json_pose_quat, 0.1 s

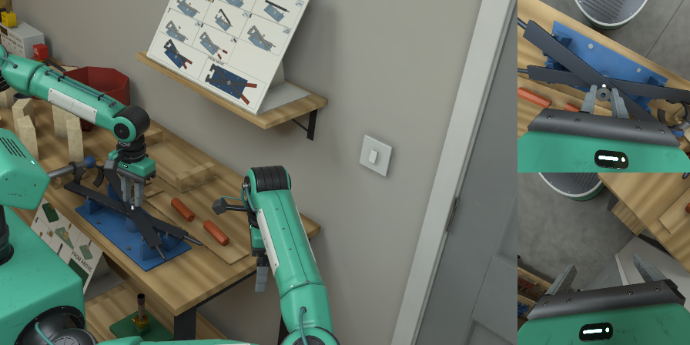R 501 -251 958, -1 1 -100, 64 77 0, 110. L 468 163 922, -1 0 -100, -26 97 0, 27. Base. Camera -256 -941 1830, 62 58 -53, 72 -69 8
{"right": {"position": [0.501, -0.251, 0.958], "rotation": [0.005, -0.342, -0.940, -0.001], "gripper": 0.110}, "left": {"position": [0.468, 0.163, 0.922], "rotation": [0.003, 0.131, -0.991, -0.001], "gripper": 0.027}, "base": [0.000, 0.000, 0.000]}

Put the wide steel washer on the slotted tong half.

{"right": {"position": [0.501, -0.250, 0.958]}, "left": {"position": [0.464, 0.161, 0.922], "gripper": 0.017}}
